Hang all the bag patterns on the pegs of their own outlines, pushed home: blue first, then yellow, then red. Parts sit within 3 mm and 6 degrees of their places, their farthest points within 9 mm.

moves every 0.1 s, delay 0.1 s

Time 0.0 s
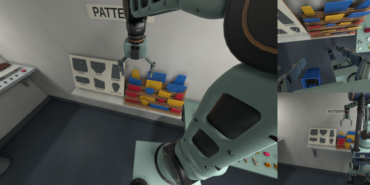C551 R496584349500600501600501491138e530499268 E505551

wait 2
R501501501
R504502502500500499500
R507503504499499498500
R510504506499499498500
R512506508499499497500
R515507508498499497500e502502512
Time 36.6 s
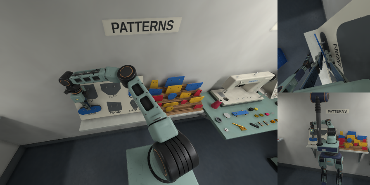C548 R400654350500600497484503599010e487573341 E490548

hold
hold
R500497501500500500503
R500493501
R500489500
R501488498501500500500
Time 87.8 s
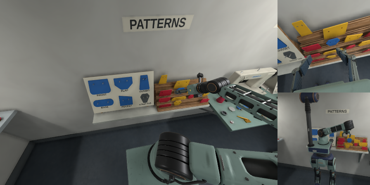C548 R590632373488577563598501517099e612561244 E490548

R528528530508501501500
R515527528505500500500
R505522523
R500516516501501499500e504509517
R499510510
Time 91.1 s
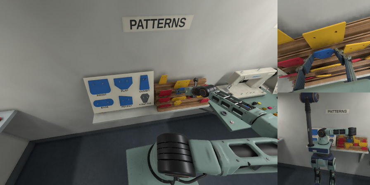C548 R596653393488572569599501517084e618577261 E490548

R499475499e498489496
R496467498e497483495
R491459495498500499500e495474495
R484458490496500499500e492468495
R474463484493500499500e489463497
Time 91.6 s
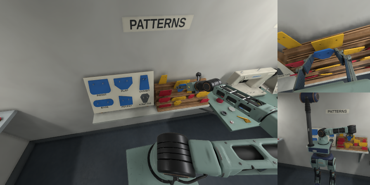C548 R593636392489573567599500516084e615565259 E490548

R465471479491500499500e487463500
R459482476491500498500e486465502
R456492474491500499500
R455500475492500499500
R454505476493500499500e487475510
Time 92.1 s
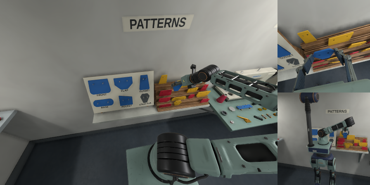C548 R573624379492583556599500516084e607546260 E490548

R453509476493499500500e488479513
R454511477493499500500e487481517
R455515478494500499500e487482521
R455517479494500499500e486484526
R456520480494500500500e485486531
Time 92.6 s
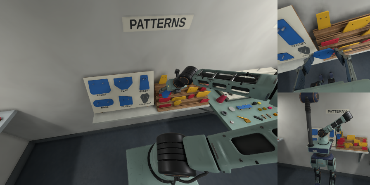C548 R548630367493589546599499516084e599534270 E490548

R456523482495500500500e484489538
R457526487495500500500e483494547
R459529493495500500500e482501554
R464531505496500500500e483511559
R470530515497500500500e484519557
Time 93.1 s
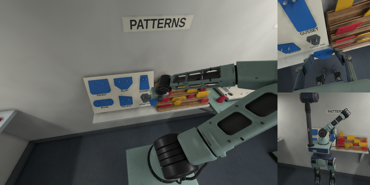C548 R524644360494593537599500515084e590533297 E490548

R478524521498500500500e488521545
R487518522
R494511518
R497506512
R499502507
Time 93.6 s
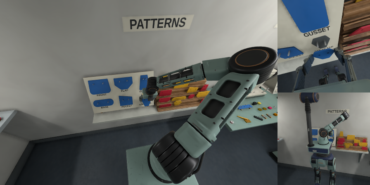C548 R516655370495594534599500515084e585541313 E490548

R499501504
hold
hold
hold
R500502504499499500500
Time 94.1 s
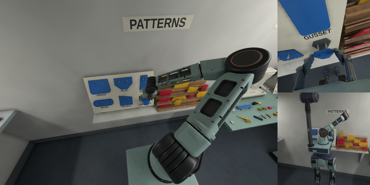C548 R515656371495594535599500515084e585542314 E490548

R499504508498498501500
R498504508
R498503506
R498503506
R499503508
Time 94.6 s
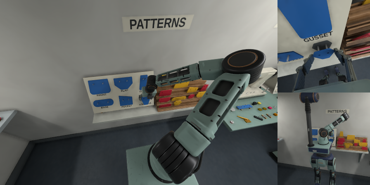C548 R515657375493594533599501517084e584544316 E490548

R499503507
R499502505
R499501504
hold
hold
